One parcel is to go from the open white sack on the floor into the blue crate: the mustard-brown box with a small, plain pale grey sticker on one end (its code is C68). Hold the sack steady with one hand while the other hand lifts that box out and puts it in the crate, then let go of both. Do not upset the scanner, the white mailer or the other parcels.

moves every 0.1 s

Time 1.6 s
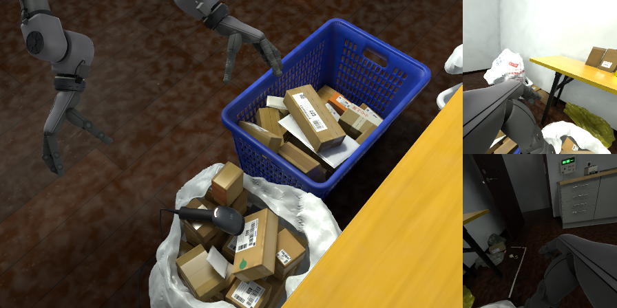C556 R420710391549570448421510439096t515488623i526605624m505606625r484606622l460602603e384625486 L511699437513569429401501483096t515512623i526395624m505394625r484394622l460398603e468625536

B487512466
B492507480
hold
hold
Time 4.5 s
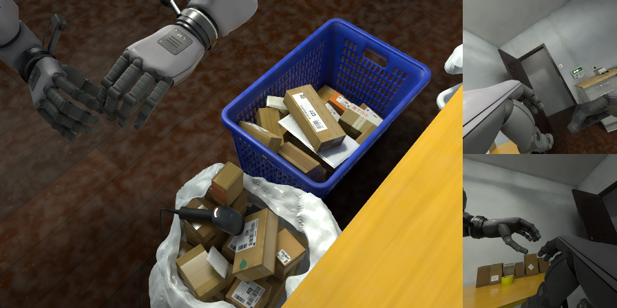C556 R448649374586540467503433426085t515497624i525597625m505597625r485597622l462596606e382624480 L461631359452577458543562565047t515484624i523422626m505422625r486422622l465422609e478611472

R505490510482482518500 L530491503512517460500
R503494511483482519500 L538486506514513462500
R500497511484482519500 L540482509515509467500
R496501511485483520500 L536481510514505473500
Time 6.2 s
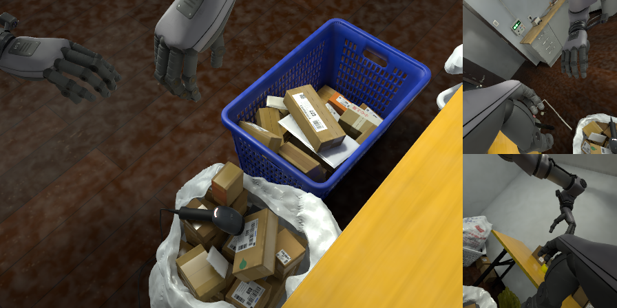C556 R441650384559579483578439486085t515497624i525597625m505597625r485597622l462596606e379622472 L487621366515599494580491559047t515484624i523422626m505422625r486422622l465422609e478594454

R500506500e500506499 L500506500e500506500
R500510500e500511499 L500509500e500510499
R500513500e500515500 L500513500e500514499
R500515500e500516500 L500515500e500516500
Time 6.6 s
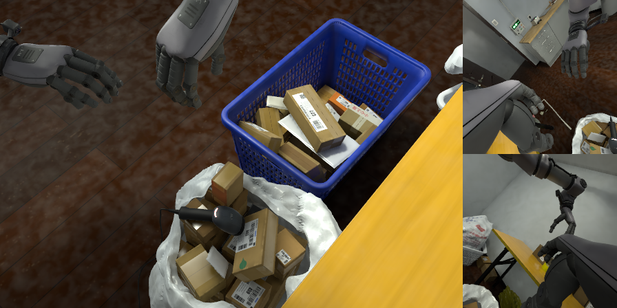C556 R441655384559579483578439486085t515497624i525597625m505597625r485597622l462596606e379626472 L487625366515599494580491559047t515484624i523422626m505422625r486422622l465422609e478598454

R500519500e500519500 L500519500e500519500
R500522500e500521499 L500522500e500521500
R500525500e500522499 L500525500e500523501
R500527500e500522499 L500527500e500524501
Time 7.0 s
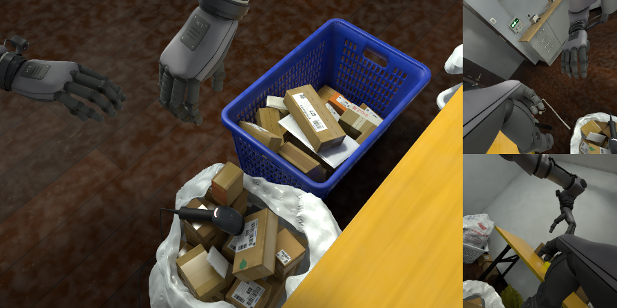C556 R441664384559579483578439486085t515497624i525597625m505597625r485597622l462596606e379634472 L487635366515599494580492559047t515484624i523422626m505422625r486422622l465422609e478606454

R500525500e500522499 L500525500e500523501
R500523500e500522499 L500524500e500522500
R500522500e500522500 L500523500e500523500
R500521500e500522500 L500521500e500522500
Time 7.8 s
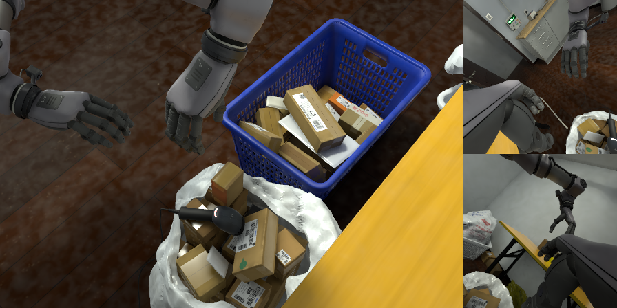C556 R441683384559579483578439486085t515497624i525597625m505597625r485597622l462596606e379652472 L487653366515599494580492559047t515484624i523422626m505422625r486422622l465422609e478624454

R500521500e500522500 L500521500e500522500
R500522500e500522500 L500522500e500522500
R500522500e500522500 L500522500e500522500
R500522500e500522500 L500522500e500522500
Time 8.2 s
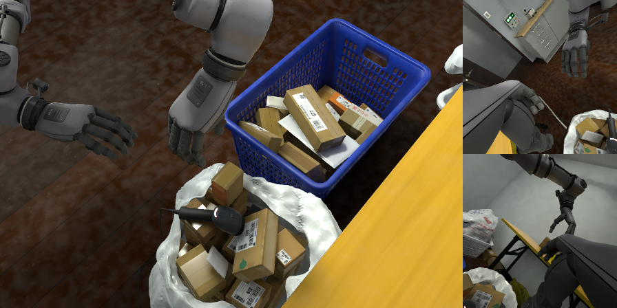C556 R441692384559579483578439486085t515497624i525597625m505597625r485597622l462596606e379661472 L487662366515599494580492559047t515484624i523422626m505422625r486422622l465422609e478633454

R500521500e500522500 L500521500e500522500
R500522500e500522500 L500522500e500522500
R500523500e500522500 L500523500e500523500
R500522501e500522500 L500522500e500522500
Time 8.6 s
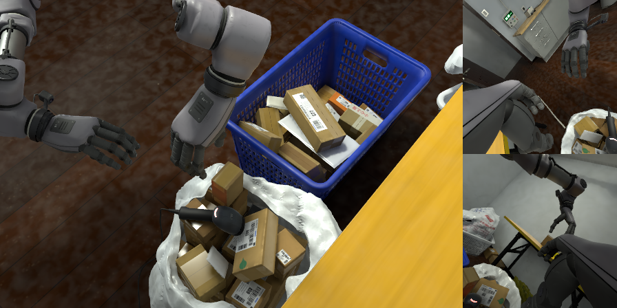C556 R441701384559579483578439486085t515497624i525597625m505597625r485597622l462596606e379670472 L487672366515599494580492559047t515484624i523422626m505422625r486422622l465422609e478642454

R500521500e500522500 L500521500e500521500
R500520500e500521499 L500520500e500521500
R500521500e500521499 L500521500e500522500
R500522500e500521499 L500522500e500522500
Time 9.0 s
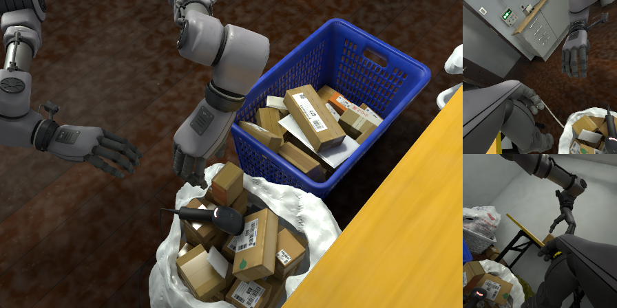C556 R441710384559579483578439486085t515497624i525597625m505597625r485597622l462596606e379679472 L487680366515599494580492559047t515484624i523422626m505422625r486422622l465422609e478651454

R500523500e500522499 L500523500e500522500
R500521500e500522499 L500521500e500522500
R500522500e500522500 L500522500e500522500
R500520500e500521500 L500520500e500521500
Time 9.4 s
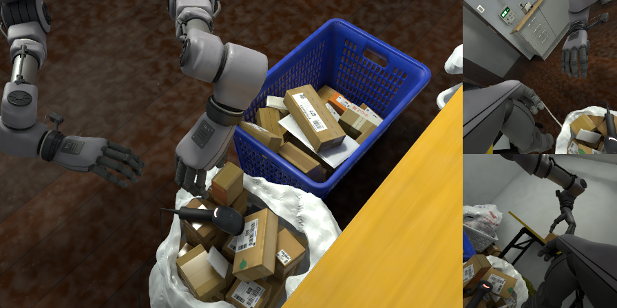C556 R441719384559579483578439486085t515497624i525597625m505597625r485597622l462596606e379688472 L487689366515599494580491559047t515484624i523422626m505422625r486422622l465422609e478660454

R500521500e500521500 L500522500e500521500
R500522500e500522499 L500522500e500522500
R500522500e500522499 L500522500e500522500
R500522500e500522500 L500521500e500522500
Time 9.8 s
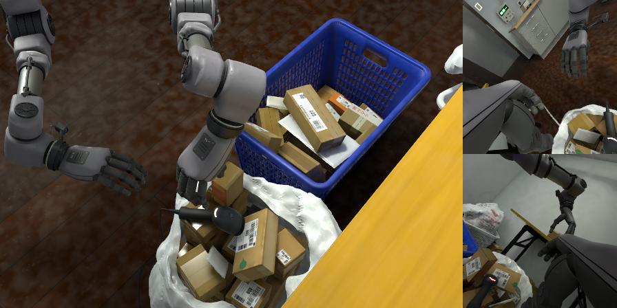C556 R441728384559579483578439486085t515497624i525597625m505597625r485597622l462596606e379697472 L487698366515599494580491559047t515484624i523422626m505422625r486422622l465422609e478669454

R500521500e500521500 L500521500e500521500
R500522500e500521500 L500521500e500522500
R500521500e500521500 L500521500e500522500
R500521500e500521500 L500521500e500522500
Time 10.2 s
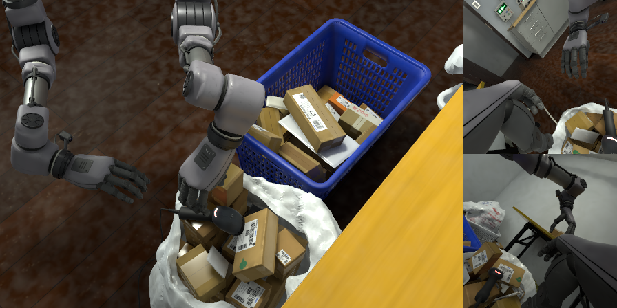C556 R441736384559579483578439486085t515497624i525597625m505597625r485597622l462596606e379705472 L487707366515599494580492559047t515484624i523422626m505422625r486422622l465422609e478678454

R500522500e500522500 L500522500e500522500
R500521500e500522500 L500522500e500522500
R500521500e500522500 L500522500e500522500
R500520500e500522500 L500520500e500521500
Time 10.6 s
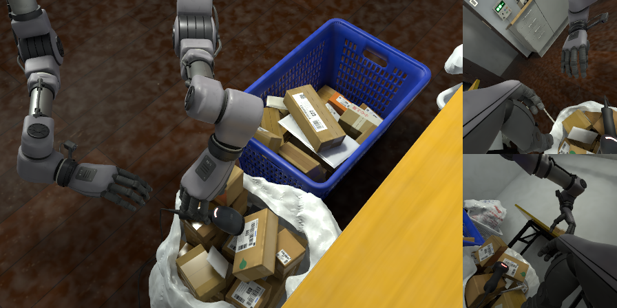C556 R441745384559579483578439486085t515497624i525597625m505597625r485597622l462596606e379714472 L487716366515599494580491559047t515484624i523422626m505422625r486422622l465422609e478687454

R500516500e500521500 L500516500e500520499
R500513500e500518500 L500513500e500517499
R500509500e500513500 L500509500e500512499
R500506500e500506500 L500505500e500506500
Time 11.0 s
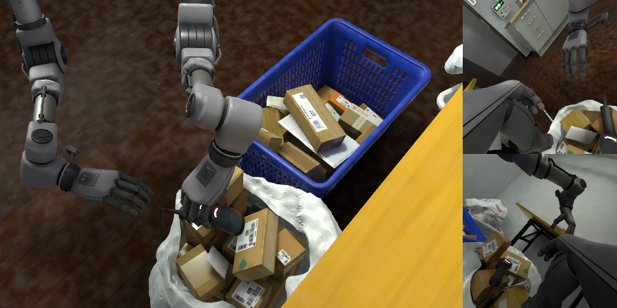C556 R441750384559579483578438486085t515497624i525597625m505597625r485597622l462596606e379722472 L487720366515599494580491559047t515484624i523422626m505422625r486422622l465422609e478693453

hold
hold
hold
hold
R500502500 L500503500
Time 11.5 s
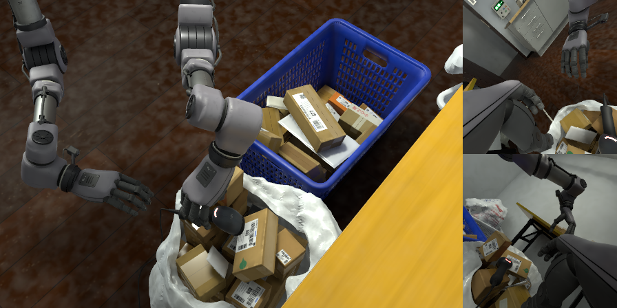C556 R441750384559579483578439486085t515497624i525597625m505597625r485597622l462596606e379722472 L487721366515599494580492559047t515484624i523422626m505422625r486422622l465422609e478694454

R500508500e500508499 L500508500e500508500
R500516500e500517499 L500516500e500516500
R500524501e500522499 L500524500e500523500
R500528501e499522499 L500528500e500524501
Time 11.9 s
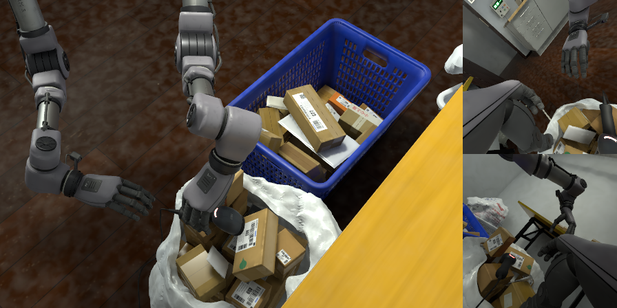C556 R441758384559579483578439486085t515497624i525597625m505597625r485597622l462596606e379727472 L487728366515599494580492559047t515484624i523422626m505422625r486422622l465422609e478699454

R500526500e500522499 L500526500e500523501
R500522500e500522499 L500522500e500522500
R500522499e500522499 L500522500e500522500
R500521500e500521499 L500521500e500521500
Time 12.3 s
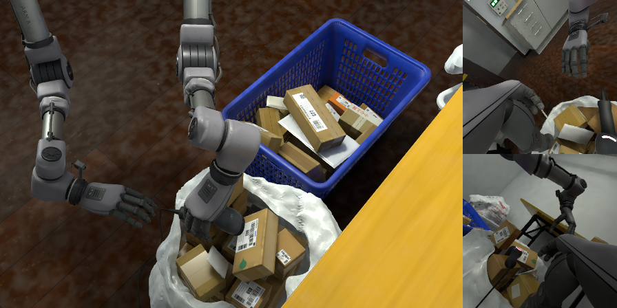C556 R441767384559579483578439486085t515497624i525597625m505597625r485597622l462596606e379736472 L487738366515599494580492559047t515484624i523422626m505422625r486422622l465422609e478709454

R500522500e500521499 L500522500e500522500
R500521501e500521500 L500521500e500521500
R500520500e500521500 L500520500e500521500
R500517500e500522500 L500517500e500520499
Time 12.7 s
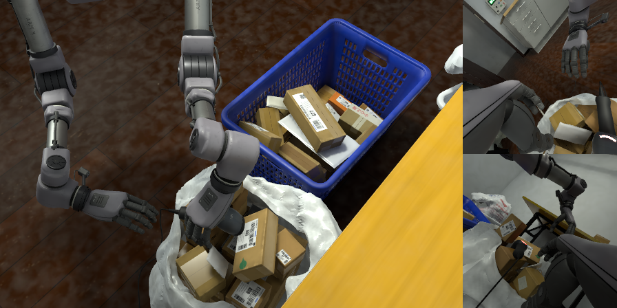C556 R441776384559579483578439486085t515497624i525597625m505597625r485597622l462596606e379745472 L487746366515599494580491559047t515484624i523422626m505422625r486422622l465422609e478717454

R500511500e501518500 L500511500e500516498
hold
hold
hold
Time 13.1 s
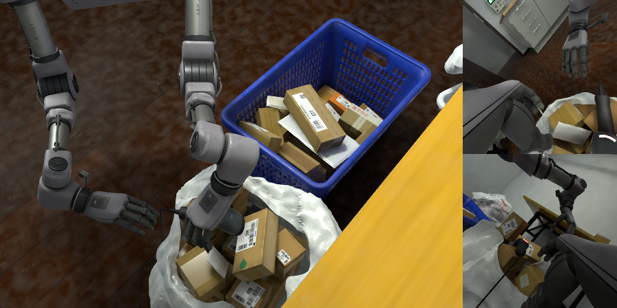C556 R441777384559579483578439486085t515497624i525597625m505597625r485597622l462596606e379750472 L487748366515599494580492559047t515484624i523422626m505422625r486422622l465422609e478721453

hold
hold
R500503500 L500503501
R500509500e500508499 L500509500e500509500
R500516500e500517499 L500517500e500517500
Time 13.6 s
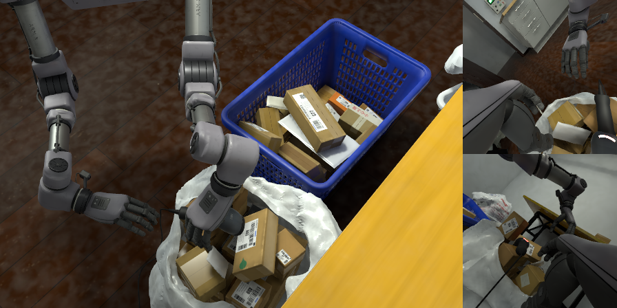C556 R441779384559579483578439486085t515497624i525597625m505597625r485597622l462596606e379750472 L487749366515599494580492559047t515484624i523422626m505422625r486422622l465422609e478722454

R500521500e500523500 L500521500e500522499
R500518500e500520499 L500518501e500519499
R500511500e500512499 L500511500e500512500
hold
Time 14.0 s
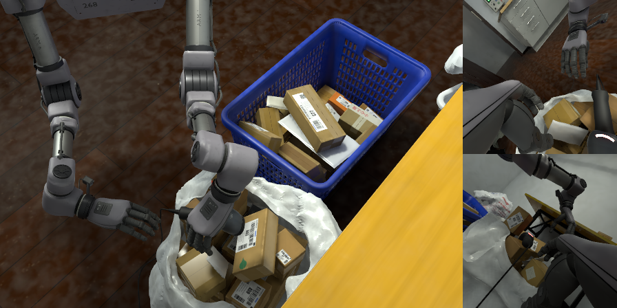C556 R441786384559579483578439486085t515497624i525597625m505597625r485597622l462596606e379758472 L487757367515599494580491559047t515484624i523422626m505422625r486422622l465422609e478730454

hold
R500501500
hold
hold
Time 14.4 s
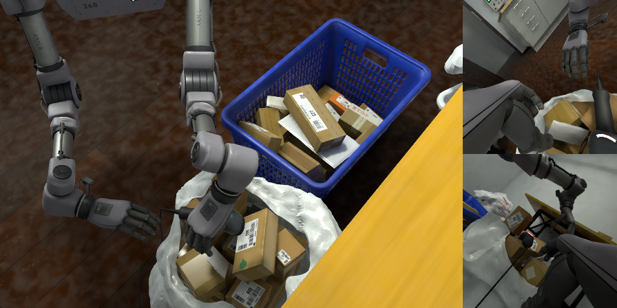C556 R441786384559579483578439486085t515497624i525597625m505597625r485597622l462596606e379758472 L487756366515599494580492559047t515484624i523422626m505422625r486422622l465422609e478730453

R504504498 L500505498501500500500
R510509495 L499512494502500499500
R517516490 L499521489502500498500
R523523487 L498529484503500498500
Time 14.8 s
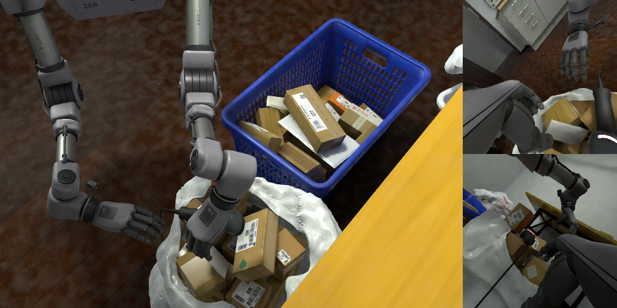C556 R445790382559579483578438486085t515497624i525597625m505597625r485597622l462596606e382757469 L487761364516599496580489559047t515484624i523422626m505422625r486422622l465422609e478728452

R523528488 L498535484503500498500
R519529490 L499537486503500499500
R513527494 L500535491502500499500
R507523497 L501529495
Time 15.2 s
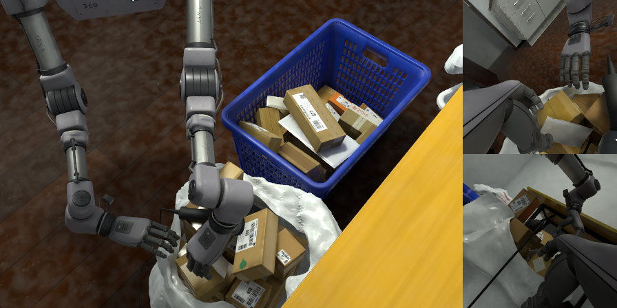C556 R453801378559579483578438486085t515497624i525597625m505597625r485597622l462596606e387752461 L487775359518598501580485558047t515484624i523422626m505422625r486422622l465422609e480721447

R504518499 L501522498
R502515500 L501517499
R502513500 L501514500
R502513499 L501513500
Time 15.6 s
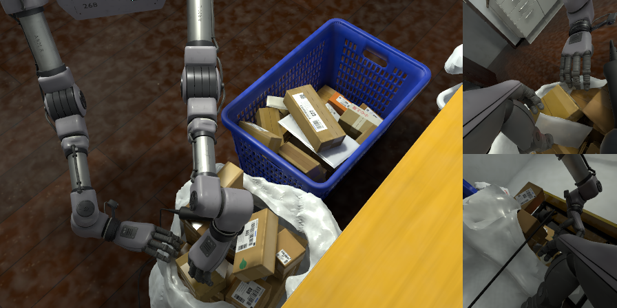C556 R454808378559579483578438486085t515497624i525597625m505597625r485597622l462596606e387750457 L487783358518598501580485558047t515484624i523422626m505422625r486422622l465422609e481719446

R501510498 L501509500
hold
R500500500 L500501500
hold
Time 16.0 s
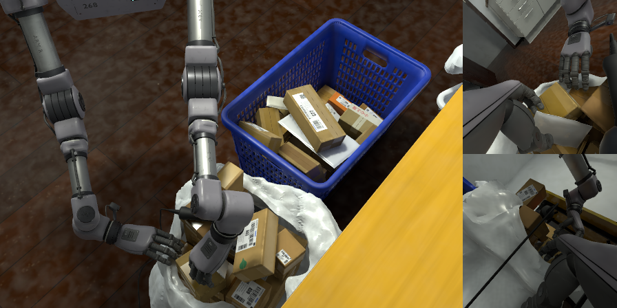C556 R454810377559579482578438486085t515497624i525597625m505597625r485597622l462596606e387749454 L488785358518598500580485558047t515484624i523422626m505422625r486422622l465422609e481718446

hold
hold
hold
Rt500502500i500498500m500498500r500498500 L500499498t500498500i500503500m500502500r500502500l500502500
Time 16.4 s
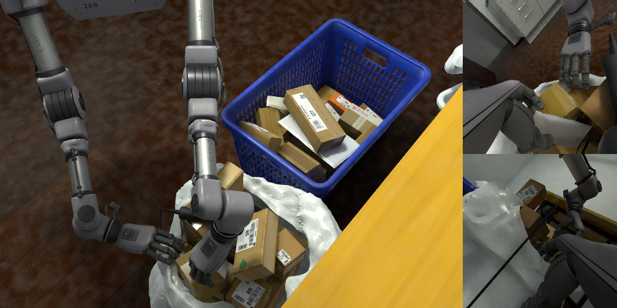C556 R455810378559579483578439486085t515497624i525597625m505597625r485597622l462596606e387749455 L488786358518598500580485558047t515484624i523422626m505422625r486422622l465422609e481718446

Rt500505500i500495500m500495500r500495500l500498501 L500499498501500499500t500495500i499506500m500505500r500505500l501505500
Rt500505500 Lm500505500
Rt500505500i500495500m500495500r500495500 Lt500496500i499506500m500505500r500505500l501505500
Rt500505500i499495500m500495500r500495500l501496501 L500500500t500496500i499506500m500505500r500505500l501505500
